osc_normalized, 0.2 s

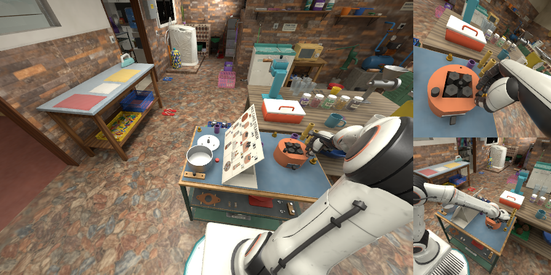R 579 -344 132, 9 4 -99, 88 -47 6, 20, tips 21 45 177, 34 87 179, 9 86 178, -15 59 83, -31 58 76. Base. Camera 22 165 730, 70 9 -71, 13 -99 0

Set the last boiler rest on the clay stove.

[-0.003, 0.000, 0.074, 0.000, 0.000, 0.000, 0.71, -0.001, 0.005, -0.006, 0.004, 0.000, -0.006, 0.000, 0.000, 0.000, 0.001, -0.009, 0.040, 0.000, -0.001, 0.027, 0.000, 0.000, 0.000]
